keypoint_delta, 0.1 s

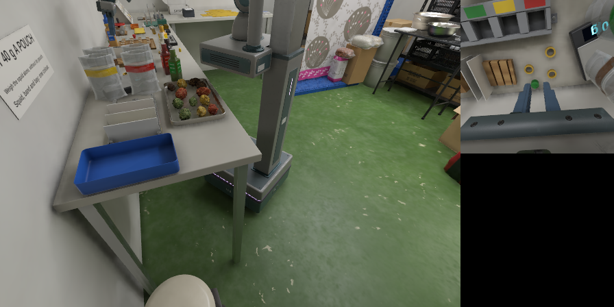R -556 224 1125, -16 99 -5, 29 0 -96, 21. Base. Camera 1236, 0 66 75, 100 0 0

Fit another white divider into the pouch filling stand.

R476518549500500501499500501 B500500500
